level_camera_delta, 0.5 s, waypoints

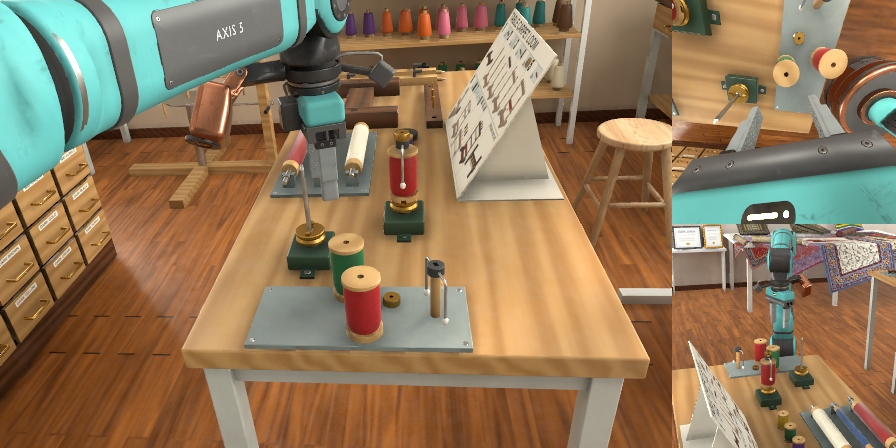R -43 317 666, 0 100 0, 24 0 -97, 63. Camera 512, -4 50 86, 100 8 0

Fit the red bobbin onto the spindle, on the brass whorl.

R538561412494505529500
